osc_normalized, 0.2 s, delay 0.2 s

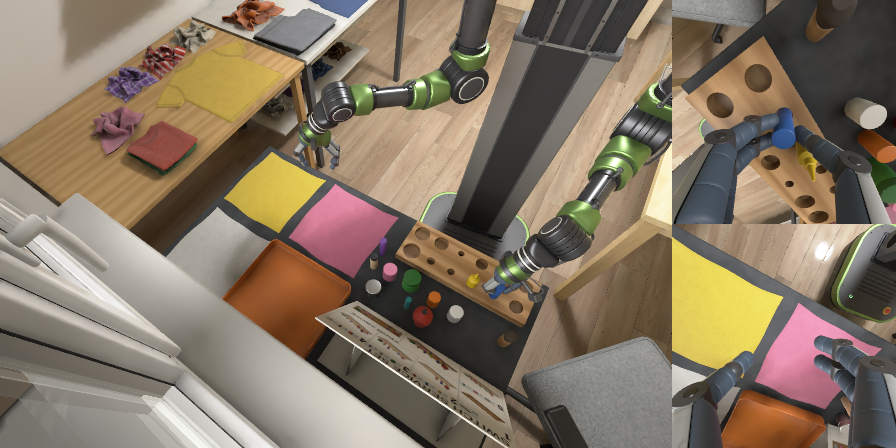R 339 -510 163, 0 0 -100, -42 91 0, 65, tips 0 -42 145, 12 41 147, -12 41 147. L 455 81 80, 0 0 -100, 71 -71 0, 15, tips 0 18 145, 12 -14 147, -12 -14 147. Base. Camera 933 -79 1000, -43 -29 -85, -46 88 -7

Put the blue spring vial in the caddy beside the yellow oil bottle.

[0.000, 0.000, 0.000, 0.000, 0.000, 0.000, -0.04, 0.000, 0.000, 0.000, 0.000, 0.000, 0.000, 0.000, 0.000, 0.000, 0.000, 0.000, -0.004, 0.000, 0.000, 0.000, 0.99, 0.000, 0.000, 0.000, 0.000, 0.000, 0.000, 0.000, 0.007, -0.005, 0.000, 0.000, 0.000]
